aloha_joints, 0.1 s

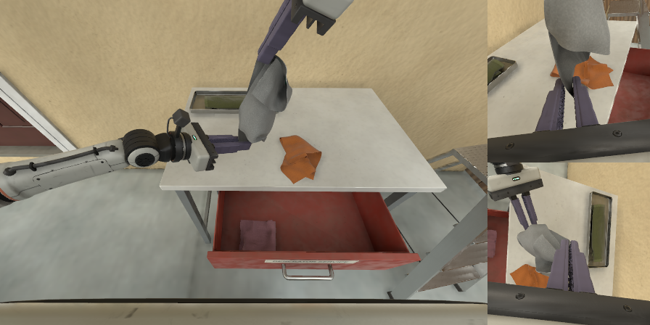R joints 112 33 -79 100 94 -80 -18, 515 -40 1182, 44 34 -83, 89 -9 44, 3. L joints 61 49 -81 111 65 -18 3, 516 0 945, 45 -80 -40, -87 -49 0, 14. Torso joints 366. Base. Head 0 52. Camera 145 0 1328, 62 0 -79, 0 -100 0
[1.062, 0.847, -1.420, 1.930, 1.136, -0.307, 0.047, 0.11, 1.952, 0.571, -1.379, 1.749, 1.637, -1.399, -0.313, 0.02, 0.366, 0.000, 0.000, 0.000, 0.002, 0.907]

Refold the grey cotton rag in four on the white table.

[1.061, 0.847, -1.419, 1.930, 1.136, -0.307, 0.047, 0.06, 1.952, 0.572, -1.379, 1.749, 1.637, -1.399, -0.313, 0.04, 0.366, 0.000, 0.000, 0.000, 0.002, 0.908]
